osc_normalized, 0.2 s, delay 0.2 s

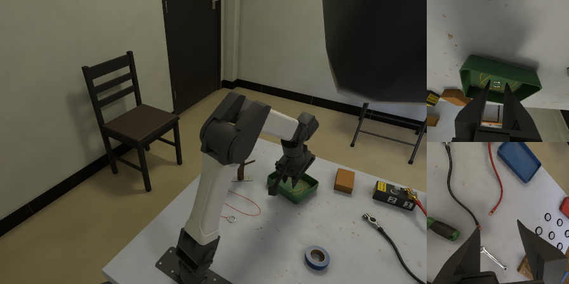R 337 -305 138, 49 5 -87, 70 -63 35, 75. L 465 212 32, 42 -9 -90, 22 98 1, 30. Camera -214 51 658, 68 46 -57, 55 -84 -1

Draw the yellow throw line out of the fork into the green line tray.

[0.000, 0.000, 0.000, 0.000, 0.000, 0.000, -1.00, -0.049, 0.012, 0.172, 0.000, 0.000, 0.000, 0.20]
